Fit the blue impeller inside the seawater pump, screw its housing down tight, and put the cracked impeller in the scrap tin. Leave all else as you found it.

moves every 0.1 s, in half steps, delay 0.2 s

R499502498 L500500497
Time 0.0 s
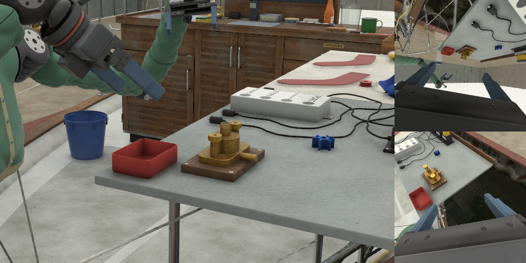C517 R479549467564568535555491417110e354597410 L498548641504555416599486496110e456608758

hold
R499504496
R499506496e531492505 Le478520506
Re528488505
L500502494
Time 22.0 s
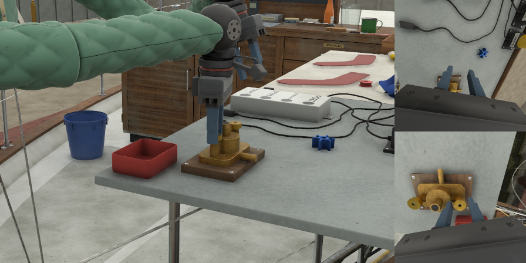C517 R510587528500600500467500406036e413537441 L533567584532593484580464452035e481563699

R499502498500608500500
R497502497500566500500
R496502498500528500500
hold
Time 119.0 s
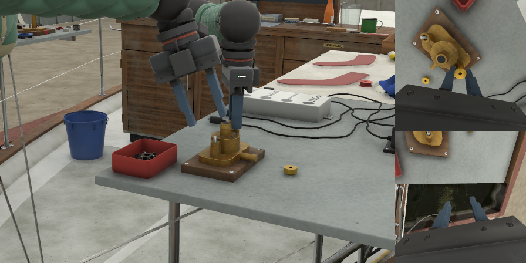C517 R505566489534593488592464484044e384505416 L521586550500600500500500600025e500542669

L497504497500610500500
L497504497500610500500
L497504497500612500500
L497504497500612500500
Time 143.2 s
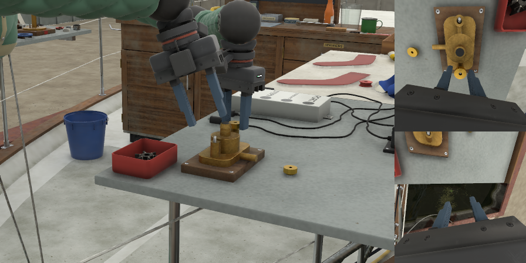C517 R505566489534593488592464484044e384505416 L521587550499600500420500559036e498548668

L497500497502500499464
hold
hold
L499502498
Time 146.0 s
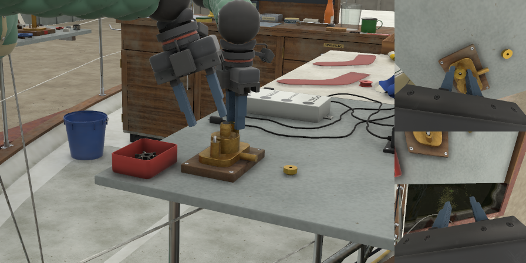C517 R505566489534593488592464484044e384505416 L522587550501600500532500405026e508520669

L496504498501606502500
L496502498501594502500
L496502498501576502500
L496502498500558500500
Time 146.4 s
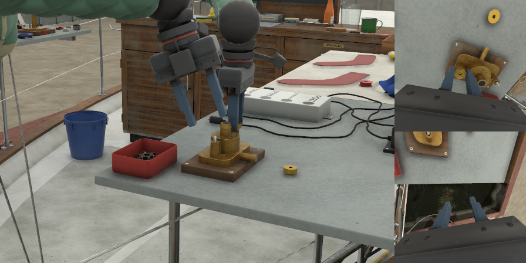C517 R505566489534593488592464484044e384505416 L522587550501600500457500410026e508516669

L497502497500544500500
L497502497500526500500
hold
hold
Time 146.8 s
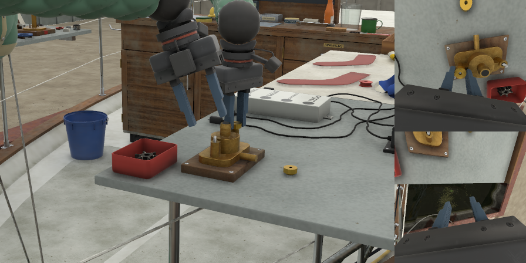C517 R505566489534593488592464484044e384505416 L521587550500600500422500437025e509514669

L497502497500518500500
L497502497500534500500
L497502497500528500500
hold
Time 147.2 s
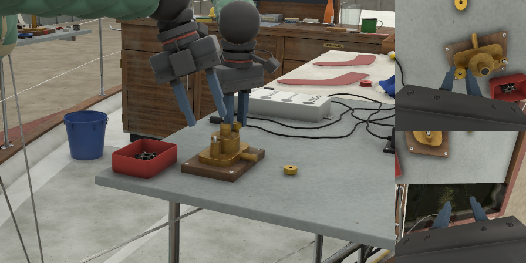C517 R505566489534593488592464484044e384505416 L521587550500600500417500444025e509514669

hold
L496502498500502500511
hold
hold
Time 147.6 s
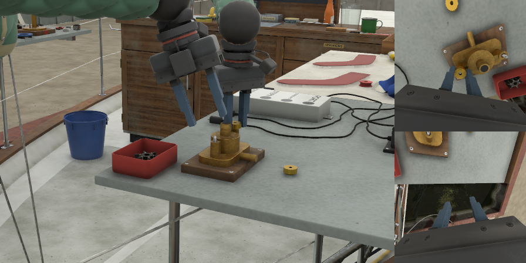C517 R505566489534593488592464484044e384505416 L521587550500600500412500453025e509513669

hold
hold
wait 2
L499474498e499480533
R501504502 L500446503499496498508
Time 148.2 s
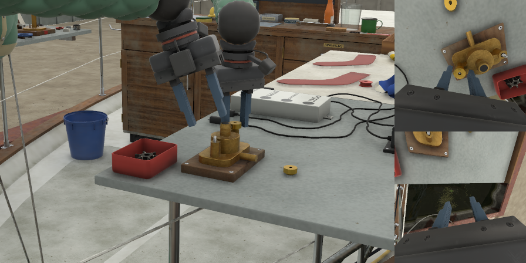C517 R505566489534593488592464484044e384505416 L521587550500600500411500454036e509513669

R517512517501500504500 L505426514498476494500
R536524535504500510500 L508430533495450491500
R559534555505498514500 L517448549489428488500
R572542564507498517500 L522472561487414488500
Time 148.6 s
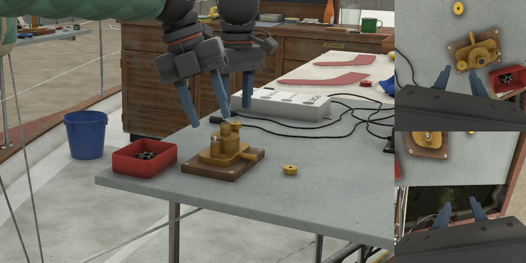C517 R508568491533594489593466484044e387505417 L522576552503600499417502444044e510508671

R576544569506500519500 L521490564484410488500
R575542567506500519500e628514588 L519490561479410489500
R575542570507500517500 L517490562477408489500
R574540566506500516500 L516488561474410491500
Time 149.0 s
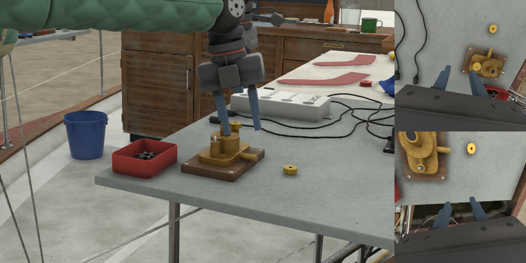C517 R523576505520598493596480483044e407510428 L527570565514599493465498406044e507506686

R572542567506500516500 L516486561472410493500
R571538565506500516500 L515490559471416494500
R559534555505500514500 L514492549473430497500
R544526541504500510500 L510494536479448497500e462508578
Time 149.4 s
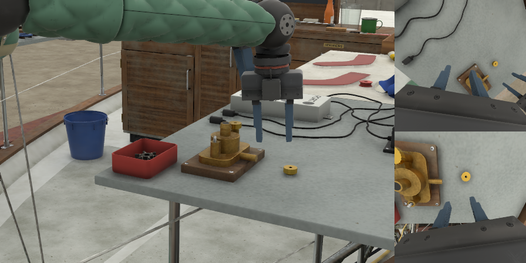C517 R539585519507600498598493482044e427515445 L531567578526596487528480406044e502510703

R523514520 L505496517489472499500
L497498503496490498500
R496500495502500499500
R495498497
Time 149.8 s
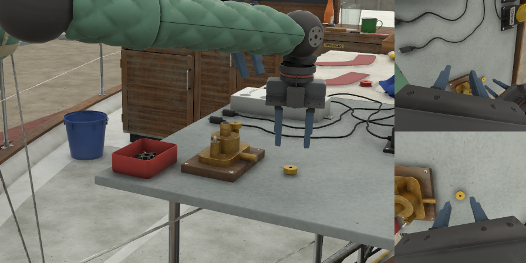C517 R548590527500600500598500482044e438518457 L534566585532593484555468423044e497512712

hold
L497502497
hold
hold
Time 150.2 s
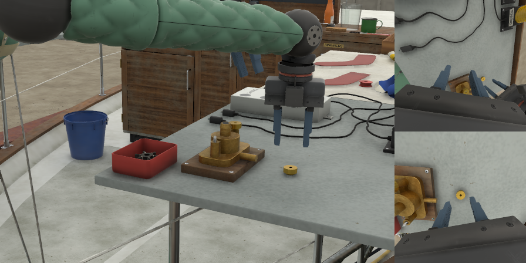C517 R548589527501600501598500482044e438518457 L533566585533593484555468423044e497512713

hold
hold
hold
hold
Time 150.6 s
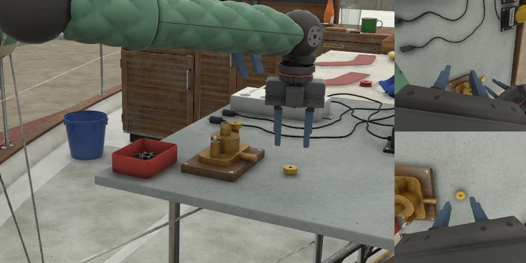C517 R548589527500600500598500482044e438518458 L533566585533593484555468423044e497512712

R495498497
R493498495
hold
hold
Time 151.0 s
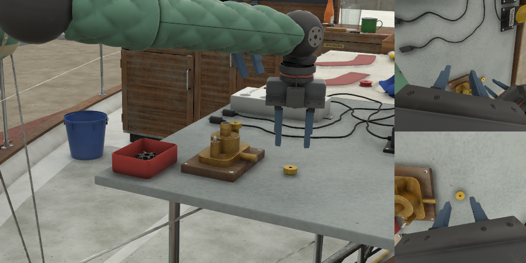C517 R548589527500600500598500482044e438518457 L533566585533593484555468423044e497512712

L497500497
hold
R499514498
R499532498
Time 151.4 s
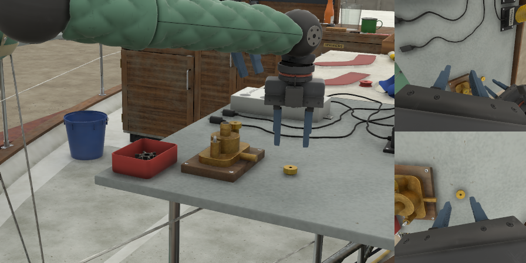C517 R547589526501600500598500482044e438518457 L533566585533593484555468423044e497512712

R497546497498500501500
R497548497
R496546498
R496544498
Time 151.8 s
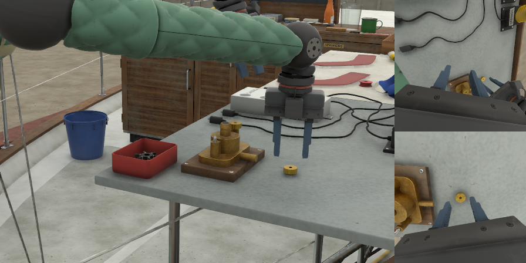C517 R548596526500600500598500482044e438520459 L533566585533593484555468423044e497512712

R497532497
R497514497
R497504500
R497502500502500499460
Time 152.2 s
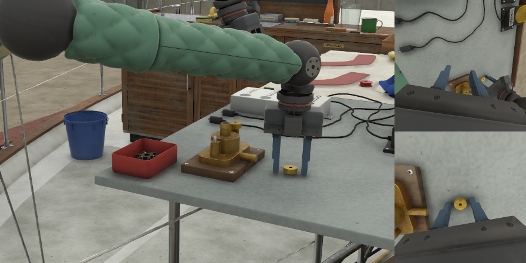C517 R548603526500600500598500482044e438524460 L533566585533593484555468423044e497512712

R497502500500500500460
R497502497500500500460
R499500498500500500460
hold
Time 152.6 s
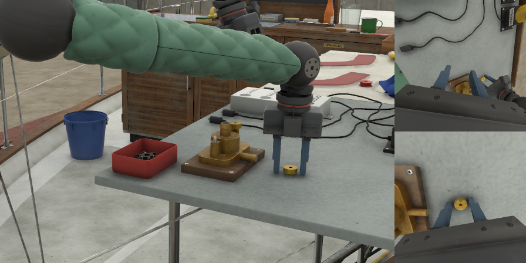C517 R547604526500600500598500482030e438525460 L533566585533593484555468423044e497512712

hold
hold
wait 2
R496474498500490500500
R496444498500476500500
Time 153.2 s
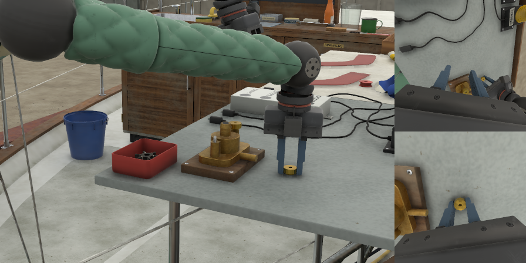C517 R548604526500600500598500482025e438525460 L533566585533593484555468423044e497512712

R497420497500444500500
R495414497500416500500
R481422493500400500500
R465442491501398502500
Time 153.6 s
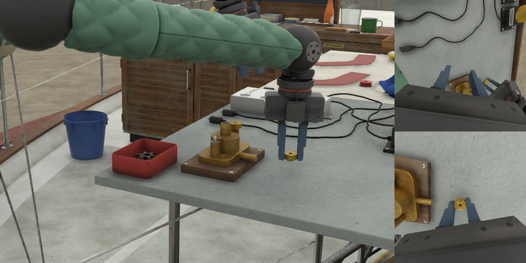C517 R548594526500600500600500502025e438519458 L533566585533593484555468423044e497512712

R444460482501394502500
R429480480501396502500
R416492480500396500500
R410498486500394500500
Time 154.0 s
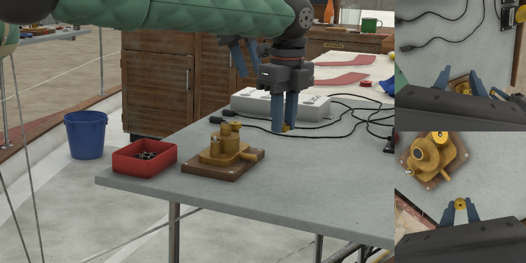C517 R541580525500600500572500569025e434510451 L533566585533593484555468423044e497512712

R409502500501394502500
R417504515500400503500
R429504522498414501500
R446506523500432500500
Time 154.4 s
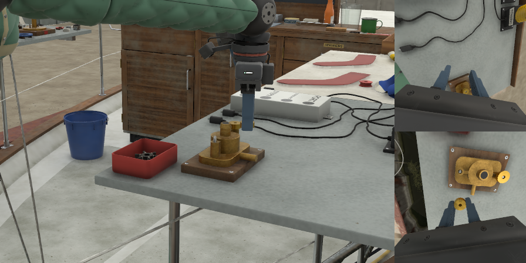C517 R523579522501600500504500600025e423508440 L533566585533593484555468423044e497512712

R465512518501456502500
R480516510501476502500
R490518504500490500500
R494518500500496500500
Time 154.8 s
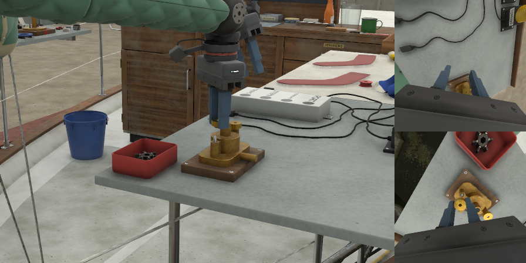C517 R511580527500600500454500589025e419507436 L533566585533593484555468423044e497512712

R496512498
hold
hold
hold
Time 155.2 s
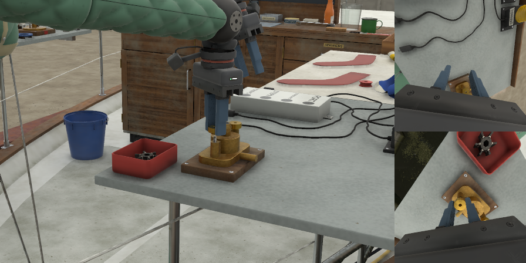C517 R510583528500600500450500587025e419509437 L533566585533593484555468423044e497512712

hold
R499502498
R500502500
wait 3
R497506497e528496523
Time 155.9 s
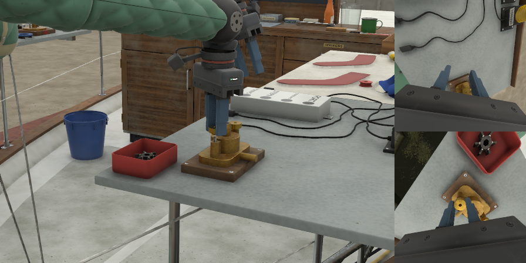C517 R510583528500600500450500587025e420509437 L533566585533593484555468423044e497512712

R495514497e528498523
R496516498
R499516498
R499510498
hold
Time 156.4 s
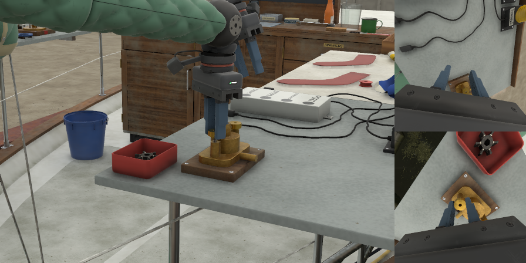C517 R510586528500600500450500587025e419509437 L533566585533593484555468423044e497512712

hold
R497502497502546499500
R497502497502592499500
R497502497500612500500
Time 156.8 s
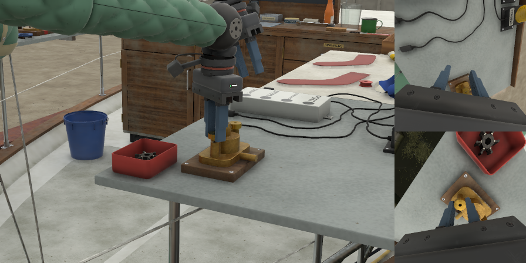C517 R510586528500600500450500587025e420509437 L533566585533593484555468423044e497512712

R499502498500612500500
R499502498500612500500
R497502500500612500500
R497502500500612500500e528512526
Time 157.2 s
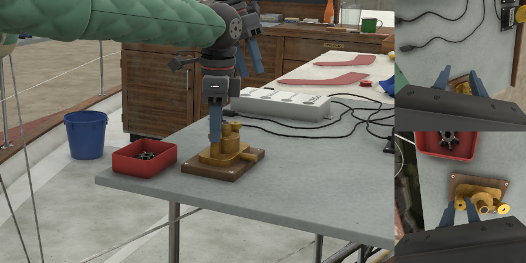C517 R510587528500600500521500598025e418513437 L533566585533593484555468423044e497512712

R497502500500612500500
R497502500500612500500
R497502500500612500500
R499502498502612499500
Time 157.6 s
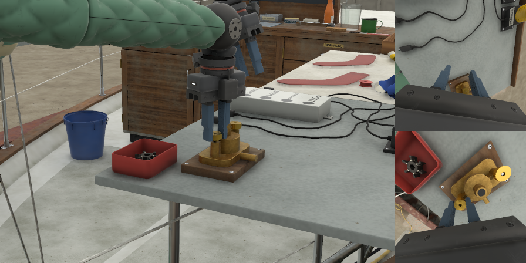C517 R510587528500600500586500552025e418516437 L533566585533593484555468423044e497512712

R500502500502612499500
R500502500500612500500
R500502500500612500500
R500502500502614499500
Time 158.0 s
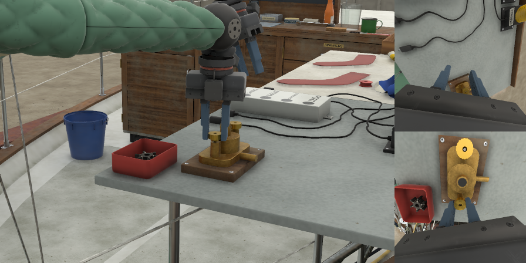C517 R510587528500600500596500473025e416521437 L533566585533593484555468423044e497512712

R500502500502612499500
R500502500502612499500e525520529
R502502499502614499500
R502502499500612500500
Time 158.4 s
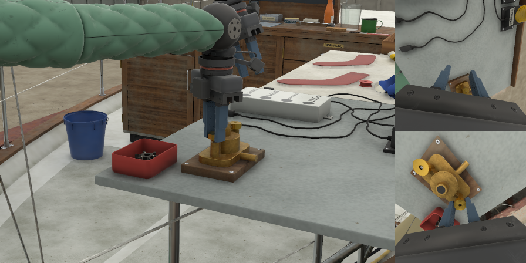C517 R510587528500600500546500411025e415527438 L533566585533593484555468423044e497512712

R502502499500612500500
R502504499500614497500
R502504499500612497500
R500504497500614500500
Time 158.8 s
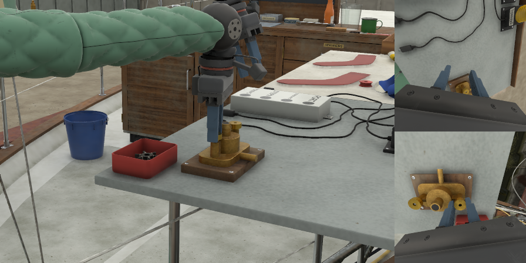C517 R510587528499600500465500406025e414532440 L533566585533593484555468423044e497512712

R500504497500612500500
R500504497500612500500
R500504497500616500500
R500504497500614500500e522530534
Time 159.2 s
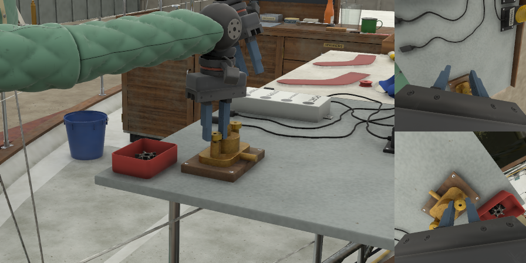C517 R510587528500600500408500460025e413538441 L533566585533593484555468423044e497512712

R500504497500608500511
R500504497500568500500
R499504496500526500500
hold
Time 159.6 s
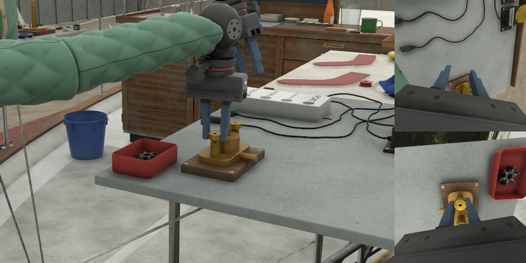C517 R510587528500600500408500539025e411545444 L533566585533593484555468423044e497512712

R497502500
hold
hold
hold
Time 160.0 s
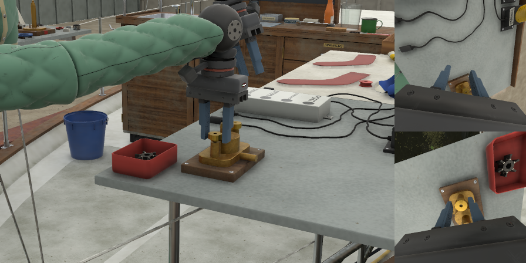C517 R510587528500600500413500550036e411546444 L533566585533593484555468423044e497512712

hold
R497502497500454500500
R499502498500408500500
R499500498500386500500
R499500498502388499500
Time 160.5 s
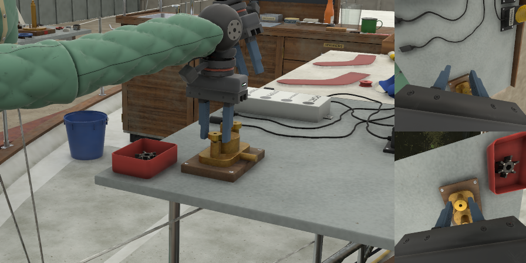C517 R510587528500600500408500539036e411545444 L533566585533593484555468423044e497512712

R497500497502386499500
R497500497502388499500
R497500500500388500500
R497500500500386500500
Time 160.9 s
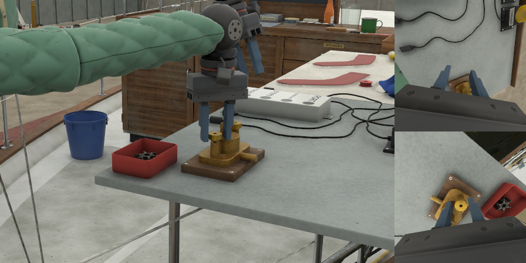C517 R510587528500600500409500459036e413538441 L533566585533593484555468423044e497512712

R497502500500386500500
R497502497502384499500e536464514
R499502498502384499500
R499500498500388500500
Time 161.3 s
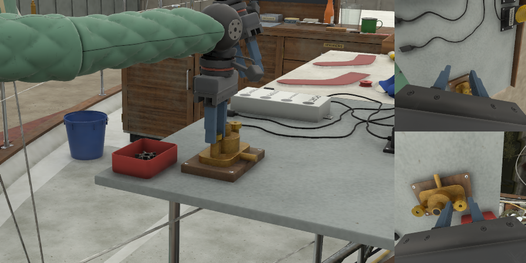C517 R510587528500600500467500405036e414532440 L533566585533593484555468423044e497512712

R499500498500388500500
R497500497500386500500
R497500497502386499500
R497502500502386499500
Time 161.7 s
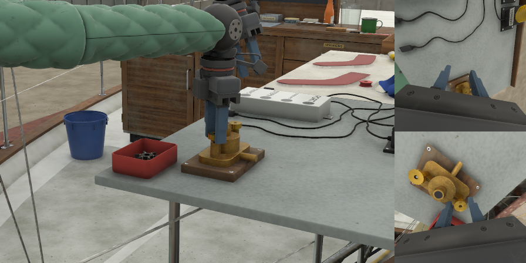C517 R510587528500600500548500412036e416526439 L533566585533593484555468423044e497512712

R497502497500386500500
R499500498500384500500
R499500498500386500500
R497502500500388500500
